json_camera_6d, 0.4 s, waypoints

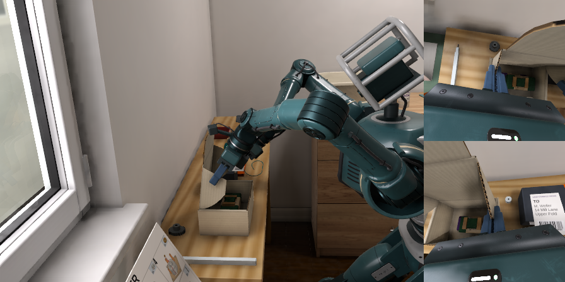R 56 77 1468, -71 67 22, -3 -34 94, 2. L 8 110 1263, -50 77 40, 24 -32 92, 2. Base. Camera 1484, -7 -95 -32
{"right": {"position": [0.056, 0.077, 1.468], "rotation": [-0.705, -0.660, -0.260, -0.032, -0.336, 0.941], "gripper": 0.002}, "left": {"position": [0.008, 0.110, 1.263], "rotation": [-0.831, -0.556, 0.029, 0.243, -0.315, 0.917], "gripper": 0.002}, "base": [0.000, 0.000, 0.000]}

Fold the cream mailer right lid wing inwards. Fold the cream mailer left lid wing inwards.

{"right": {"position": [0.068, 0.100, 1.467], "rotation": [-0.533, -0.830, -0.164, 0.209, -0.317, 0.925], "gripper": 0.000}, "left": {"position": [0.033, 0.125, 1.268], "rotation": [-0.690, -0.690, -0.218, 0.063, -0.357, 0.932], "gripper": 0.000}, "base": [0.000, 0.000, 0.000]}
